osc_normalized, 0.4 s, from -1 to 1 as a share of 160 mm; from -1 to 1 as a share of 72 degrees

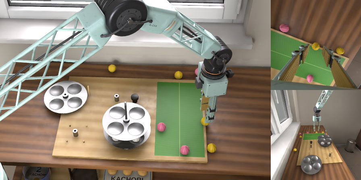R 497 -814 85, 0 0 -100, -97 -26 0, 54. Base. Camera -663 -647 1509, 66 7 -75, 8 -100 -2

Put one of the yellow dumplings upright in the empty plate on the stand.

[0.000, 0.003, -0.241, 0.000, 0.000, 0.000, 0.55, 0.000, 0.000, 0.000]
